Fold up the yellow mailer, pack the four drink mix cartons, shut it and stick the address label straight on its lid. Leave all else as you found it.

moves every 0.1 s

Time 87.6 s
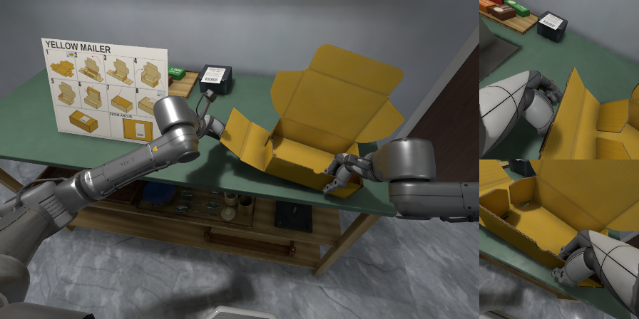C549 R561630338467593486513519597000t517540633i525553634m506554634r489553629e646551277 L497621375576565498531461413059t512487634i525411636m507413635r488412631e398606309

R497515497499500489500t493536482i495482491m499494497 L529481492477486510500t502472495i499512499m500508498
R498512498499500493500t493536482m499495498 L532482490480486511500t499504500i500504500m500499500e551475541
Rt493536482m499495498 L533484488482486513500t497517501e549467540
Rt493536482m500495498 L533489488486486516500t496525502e548459538
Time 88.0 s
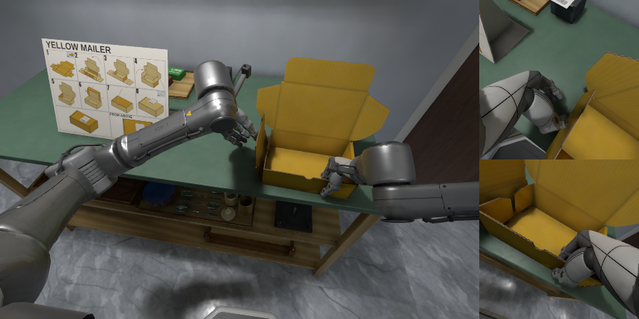C549 R560634338480597486516517597000t517540633i524553634m506553633r489553629e643554282 L511614371566575490557442442046t514477633i525415635m507415635r488413631e418596326

Rt493536482 L534496488489486519500t497516500e550454535
Rt493536482 L531505490493489519500t498511500e548455528
Rt493536482r500499500 L527514493496492518500e543462519
Rt493536482 L520520496499495516500e538469513
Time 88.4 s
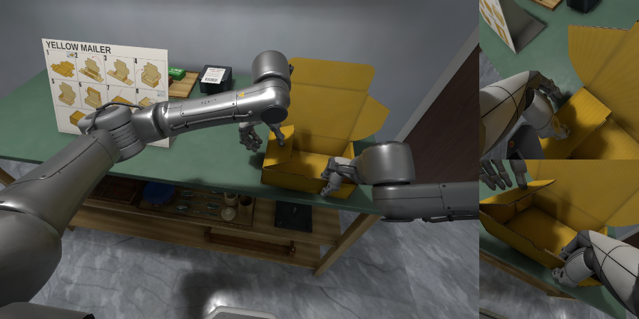C549 R560634338480597486516517597000t517540633i524553634m507553633r489553629e642554283 L523616367545589491580455460062t512492634i525414635m507414635r488413631e437578338

R500505498t493536482 L513522499501497515500t500501500e533477508
Rt493536482 L505522501503499514500t500498501e527482505
Rt493536482 L501522502503500512500t501496501e521485503
Rt493536482 L498516502503500508500t501494501e514489502
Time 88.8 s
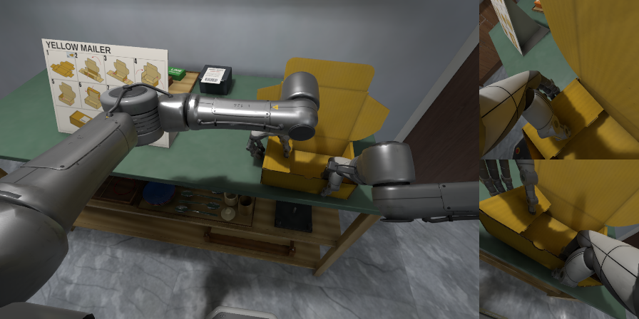C549 R560634338480597486516517597000t517540633i524553634m507553633r489553629e642554283 L525626367527596494588473461063t511493634i525414635m507414635r488413631e449569341

Rt493536482 L498507501t501493500e506495501
Rt493536482 Lt501492500
Rt493536482i496483491 L499500500500500500500t501492500
Rt493536482 Lt500497500
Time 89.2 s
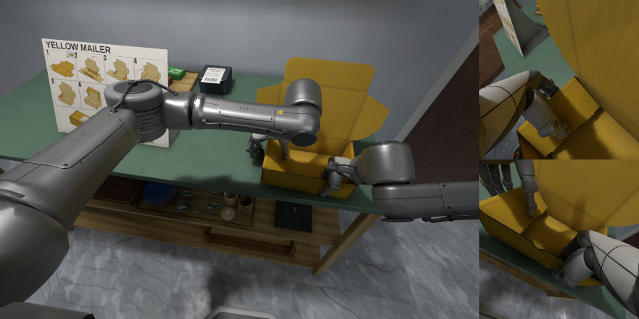C549 R560634338480597486516517597000t517540633i524553634m507553633r489553629e642554283 L525628367524597495589476460060t512490634i525414635m507414635r488413631e450568341

Rt493536482 L499501500498501503500t500501500i500504500m500504500r500504500e507493501
Rt493536482 L498504500495503507500i500507500m500507500r500507500e515485502
Rt493536482i495484492 L498505499495503508500i500510500m500510500r500510500e515485501
Rt493536482 L499503499499501506500i500511500m500511500r500511500e514487501
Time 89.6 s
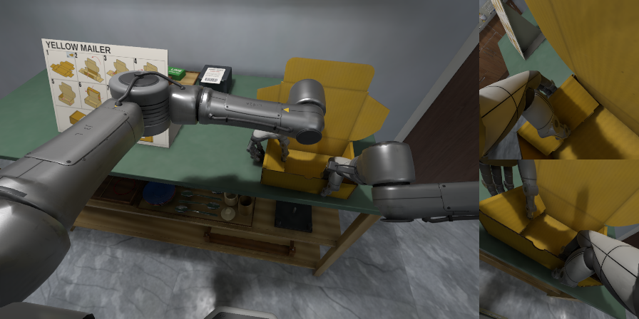C549 R560634338480597486516517597000t517540633i525553634m507553633r489553629e642554283 L524630367516598489589481459055t512492634i525420635m507420635r488419631e454563341

Rt493536482 L499502499501500504500t500498500i500499500m500499500r500505500
Rt493536482 L499502499501500503500t500491500i500499500m500497500e508492500
Rt493536482 L499502499501500503500t500492500e508490500
Rt493536482 L499502500502499502500t501490499i500504499m500502499r500502500e507491500
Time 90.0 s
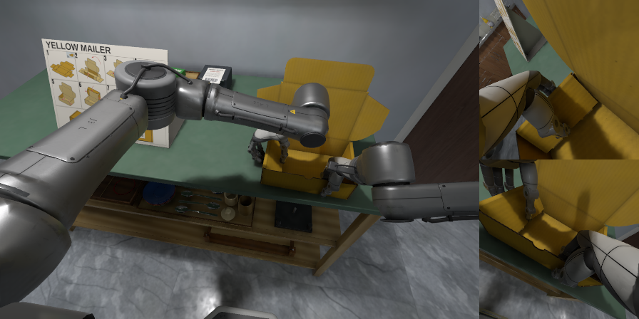C549 R560634338480597486516517597000t517540633i525553634m507553633r489553629e642554282 L524631367512599490590486459052t512490634i525422635m507421635r488425631e458559342

Rt493536482 L498502500502498502500t501491499i500505499m500504499r500504500e507493500
Rt493536482 L498502500501497502500t501491499i500505499m500505499r500504500e509492500
Rt493536482 L498502500t500492500i500504500m500504500r500504500
Rt493536482 L498501500500499501500t500493500
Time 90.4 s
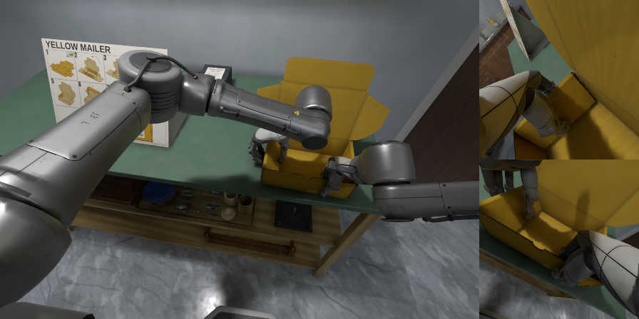C549 R560634338480597486516517597000t517540633i525553634m507553633r489553629e642553283 L524631367509599493592489461041t513484634i525427634m507426634r488429631e460555342

Rt493536482 Lt500492500i500504500m500503501r500503500
Rt493536482 Lt500491499i499505499m500504500r500503500
R499499500500500500500t493536482 Lt500489499i499507499m500505500r500503500
Rt493536482 Lt500488498i499508499m500505499r500504500
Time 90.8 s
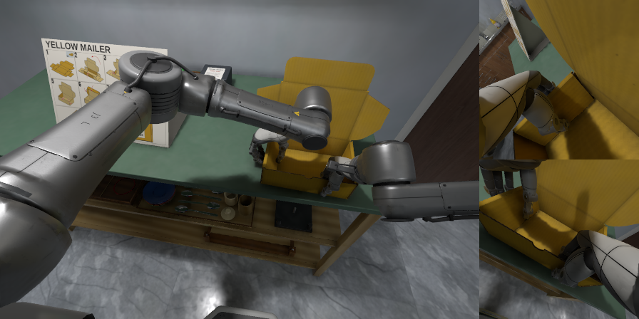C549 R560634338480597486517517597000t517540633i525553634m507553633r489553629e642553283 L523632367508599493592490462034t514480634i525429635m507430635r488432631e460556342

Rt493536481 Lt500488498i500509498m500504499
Rt493536481 Lt500489498i499512498m500505499r500504500
Rt493536482 L500499498t499489498i499513497m500506499r500503500
R499500499t493536482 Lt499489498i498514497m499506499r500503500
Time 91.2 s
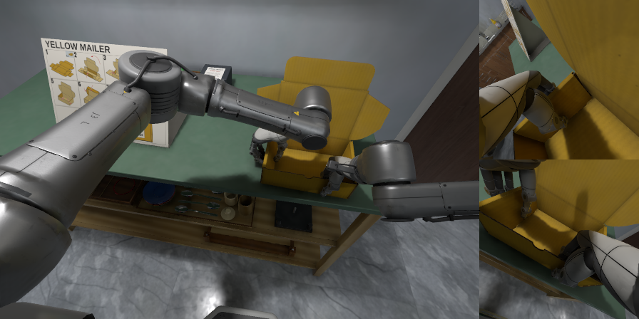C549 R560634338480597486517517597000t517540633i525553635m507553634r489553629e642553282 L523631367508599493592490462024t515473633i525432636m507434635r488437632e460555341

Rt493536482 L501501498500499499500t499487497i498514495m499506498r500503500
Rt493536482 L500504498500498500500t499485496i498514495r500503499e505499499
Rt493536482m499494497 L500506498500497500500t499484496i499515495r500504499e507496499
Rt493536482 L500506498500497500500t499482495e506496499
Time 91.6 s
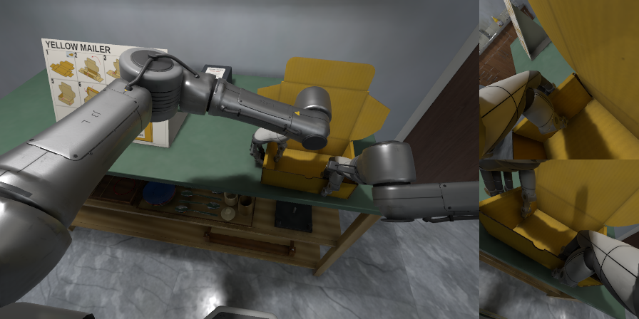C549 R560634338480597486517517597000t517540633i525553635m507554634r489553629e642554282 L523632368508599494593490465023t515474633i525434635m506436634r488438632e461554342

Rt493536482 L499506498499497498500t499481495e502499500
Rt493536482 L498506499498498497500t499480494i498514495m500505498
Rt493536482 L497506499498498496500t499478494i497514495
Rt493536482 L497506499498498495500t499477494i497514495
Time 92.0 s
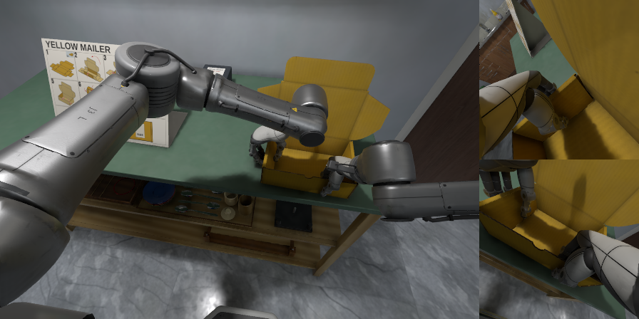C549 R560634339480597486517517597000t517540633i525553635m507554634r489553629e642553283 L522632368512599492594486468022t515474633i525436635m506437634r488439632e459552342

Rt493536482 L497505499498497495500t499476493m500504499
R499500499t493536482 L497505499498497496500t499474493i498514495
Rt493536482 L498504499499498496500t499473492
Rt493536482 L498504498499499497500t499471491
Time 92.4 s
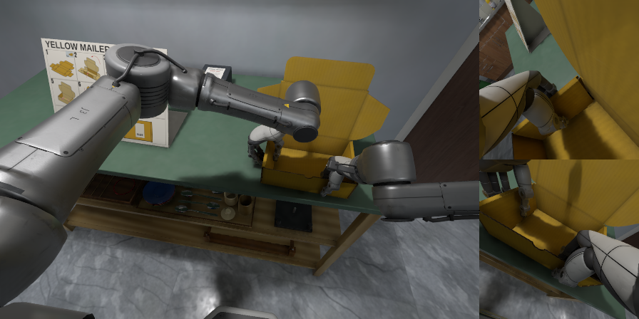C549 R560634338480597486517517597000t517540633i525553635m507554634r489553629e642553282 L522632368519598491594479471021t514475634i524437634m506438634r488440631e455553343

Rt493536482 Lt499470491i499514495
Rt493536482 Lt499469490
Rt493536482 Lt499468489i498514494m500504499
Rt493536482i495483491m499493496 Lt499467489i497515494
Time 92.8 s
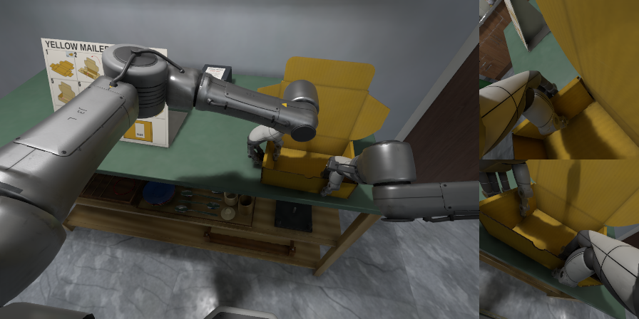C549 R560634338480597486517517597000t517540633i525553635m507554634r489553629e642553282 L522632368520598491593478472021t514475634i525437634m506438634r488440631e454553343

Rt493536482 Lt499466488
Rt493536482 L499503499500500499500t499465487i498516493m500505498
Rt493536482 L498502499499500497500t499464487i498517493r500503499
Rt493536482 L498501499498500495500t499464487
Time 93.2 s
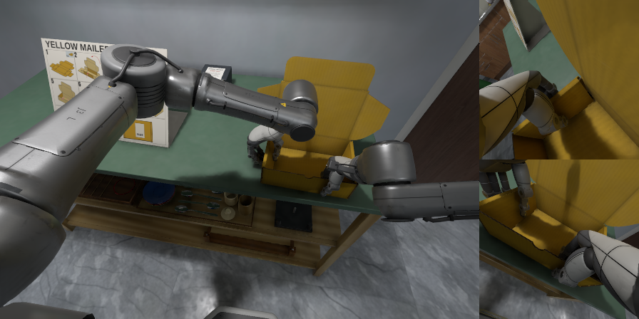C549 R560634338480597486517517597000t517540633i525553635m506554633r489553629e642553282 L522632368521597490593477472020t515474633i525438634m507438634r488440631e453553343

Rt493536482 L498500499498500494500t499463486
Rt493536482 L498500499498500495500t499463486
Rt493536482 L499501499500500500500t499463485i496522491m499510497r501506498
Rt493536482 L501502499502500505500t498466486i496523491m499511497r501506497
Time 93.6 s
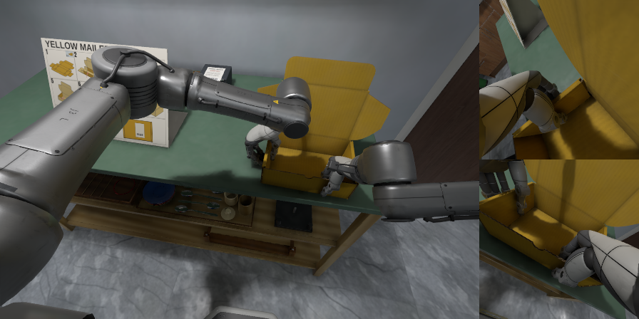C549 R560634338480597486517517597000t517540633i525553634m506554633r489553629e642553282 L521632367526596489592472472010t516466632i526440634m507440633r489442631e450554343

Rt492532485i496486493m500494497r500499500 L502502499502500506500t497468487r500506498
Rt491529487i497488494m500495497r500500501 L501502499t496472489i493521491m499509497
Rt492532485i495486493m500494497r500499500 Lt496472488
Rt494536482i493485493m499494497r500498499 Lt496471488i496521490r500504498
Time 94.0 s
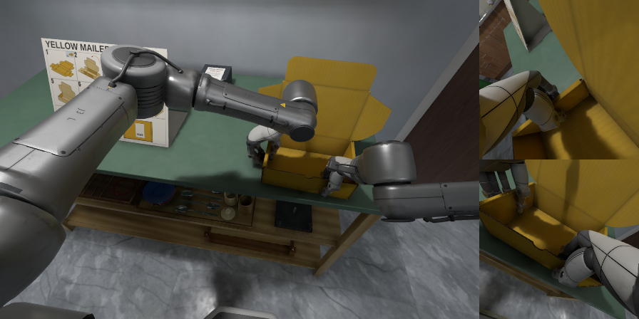C549 R560634338480597486517517597000t517540633i526553634m507553633r489553630e642553282 L521632368520598491593478472004t516464632i525443634m506443634r488445630e453554343

Rt499532486i495485493m499494497 Lt496471487
R498498500t496515495i497493497m499497499r500499500 Lt495471487
R498497500t500499500i499500500m501500500r500501500 Lt495471487
R498495500i499501500m501501500 Lt495470487
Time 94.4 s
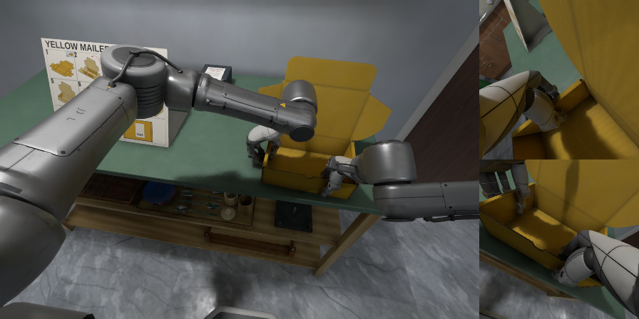C549 R560633338480597486517517597000t517538634i526554635m506554634r489553630e642553282 L521632368520598491593478472004t516464632i525443634m505444634r488445630e453554343

R499494500i500501500r500502500 Lt494470487
R499491499t500501500i500501500m500502500 Lt494470487
R499487499t500500499i500502500m500503500r500503500 Lt494471487
R499478499t499496499i501507499m500508500r500507501 Lt493471487
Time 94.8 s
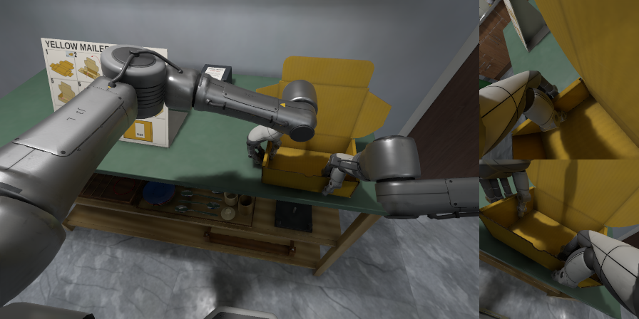C549 R560630338480597486516517597003t516537634i526556635m507556634r489555630e643551282 L521632368520597491593478472004t516464632i525443634m505444634r488445630e453554343

R499466500t499491500i500514500m500512501r500510500 Lt493470487r501503499
R499458500t498489500i500515500m499514501r500510500e502469497 Lt493470487
R499456499t498489501i499514501m499513502r500514501e501468496 Lt492470487r500502499
R486477501503498505500t498490501i499512501m499512501r500515501e499490500 Lt492470487
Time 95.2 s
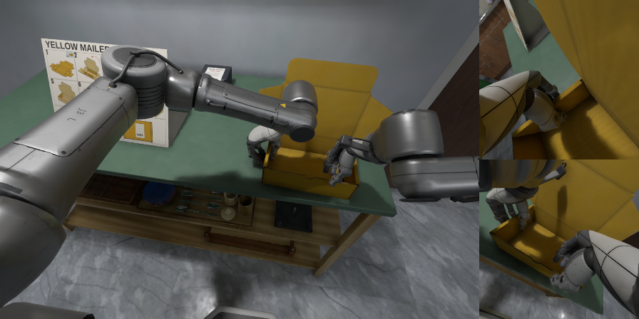C549 R560614338479597487517517597029t515526634i526572635m507571635r489568630e644540280 L521633368520597491593478472004t516464632i525443634m505444634r489445630e453554343

R467509503508496512500t498491500i499511500m500512500r500515501 Lt491470487
R453524503514494516500i499507500m500508500r500510500 Lt491470487
R446521501518493517500t500498500 Lt491470487
R443508498523494516500 Lt491470486
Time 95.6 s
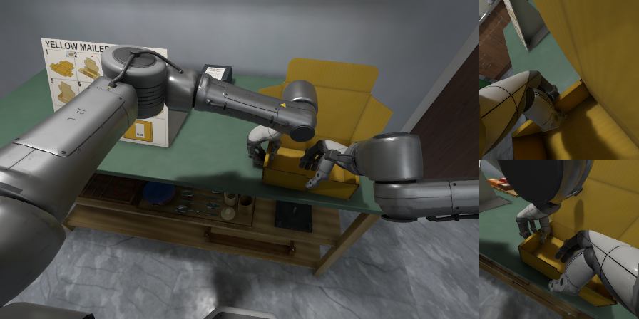C549 R542619340461592501507502600049t513517634i525582635m506583635r489583631e641557283 L521632368520597491593478472004t516464632i525443634m505444634r489445630e453554343

R441497496527495513500t500501500e478573507 Lt491470487
R447488496529496503500 Lt491470487r500502500
R456482498529497492500 Lt491470487
R471485500522498485500 Lt491470487
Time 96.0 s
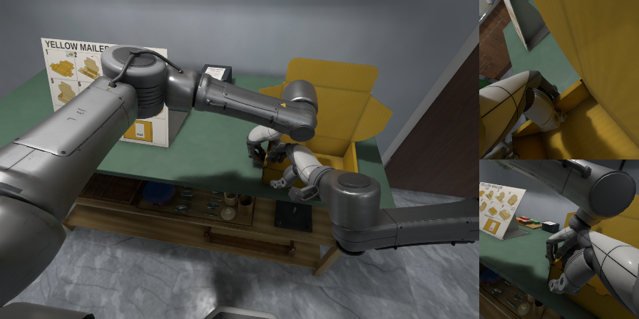C549 R521614341457584534500463593048t513518634i525582635m506583635r489584631e629581290 L521632368520597491593478472004t516464632i525444634m505444634r488445630e453554343

R486494502514499481500e471501529 Lt491470487m501507497r501503499
R496499502507500485500 Lt491470486
R499500501503500493500 Lt491470486m500506497
Lt491470487m499505498
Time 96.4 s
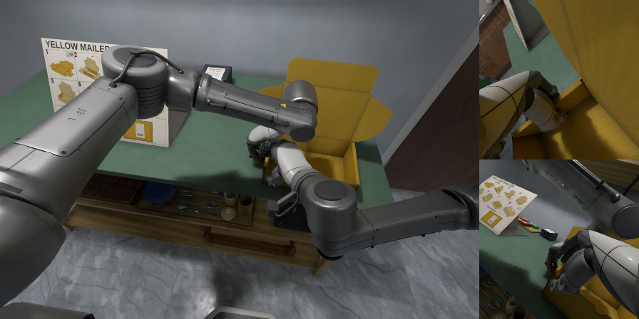C549 R518612342473585545491452587048t513518634i525582635m506583635r489584631e622582298 L522633368520597491593478472004t516465632i525444634m507444634r489446630e454554342

Lt491469487
Lt491470486m500506497
Lt491470487
Lt491470486
R498499499 Lt491469487m499505498
Lt491470487
